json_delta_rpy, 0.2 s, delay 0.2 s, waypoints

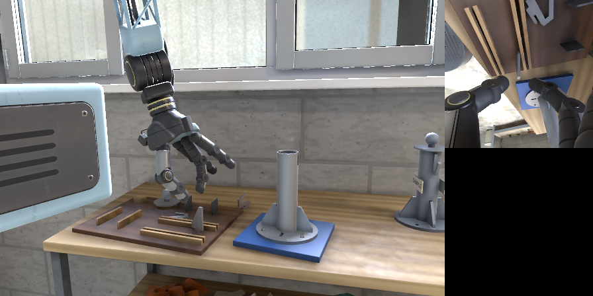R 592 182 114, 10 -31 -95, 99 0 10, 31, tips 0 -28 176, 30 122 159, 0 26 178, -30 124 157. Camera 28 -321 340, 79 58 -18, 59 -81 -2

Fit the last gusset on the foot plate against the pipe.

{"arm": {"position": {"x": 1.8, "y": -11.0, "z": -35.0}, "rotation": {"roll": 0.2, "pitch": 1.2, "yaw": -3.0}, "grip": 0.13, "thumb": {"thumb_x": 0.0, "thumb_y": 6.3, "thumb_z": 0.0}, "index": {"index_x": 0.0, "index_y": 3.0, "index_z": -2.0}, "middle": {"middle_x": 0.0, "middle_y": -6.5, "middle_z": 0.0}, "ring": {"ring_x": 0.0, "ring_y": -1.0, "ring_z": 0.4}}}
